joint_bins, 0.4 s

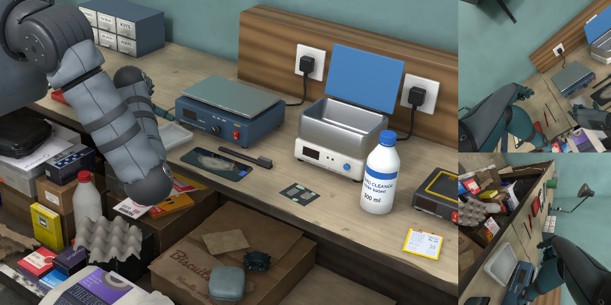R joints 6 35 -37 131 15 -55 -41, 410 -58 100, 73 -12 -67, 17 99 1, 72, tips 15 -12 123, 15 106 123, 6 43 74, -10 40 66, -22 39 60. L joints 116 30 -77 119 85 -102 88, 381 37 367, 0 0 -100, -100 0 0, 96, tips 15 12 123, 21 -106 124, 4 -106 125, -13 -107 122, -28 -104 102. Torso joints 755. Camera -532 -940 746, 70 50 -51, 59 -81 3

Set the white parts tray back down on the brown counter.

140 129 132 142 138 106 132 190 128 128 128 128 128 128 128 128 128 128 128 128 128 128 128 128 128 128 128 128 128 128 255 128 128 128 128 128 128 128 128 128 128 128 128 128 128 128 128
